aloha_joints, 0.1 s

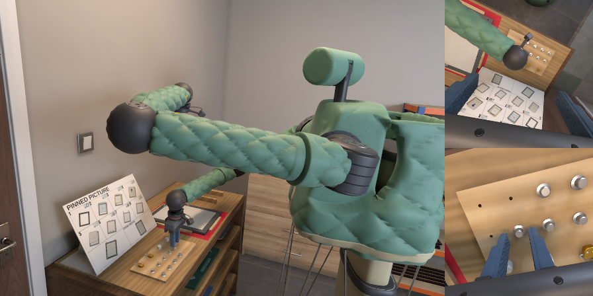R joints 49 38 -75 109 56 -88 78, 649 -106 51, 0 0 -100, 20 98 0, 28. L joints 99 21 -85 110 -79 95 -90, 634 -97 511, 0 0 -100, 0 100 0, 110. Torso joints 857. Base. Camera 317 983 794, 13 -96 -25, -99 -15 6
[1.737, 0.365, -1.482, 1.917, -1.382, 1.657, -1.574, 1.00, 0.853, 0.670, -1.315, 1.899, 0.972, -1.542, 1.363, 0.26, 0.857, 0.000, 0.000, 0.000]

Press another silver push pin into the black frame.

[1.736, 0.366, -1.482, 1.918, -1.382, 1.657, -1.574, 1.00, 0.842, 0.667, -1.319, 1.885, 0.960, -1.527, 1.357, 0.26, 0.857, 0.000, 0.000, 0.000]
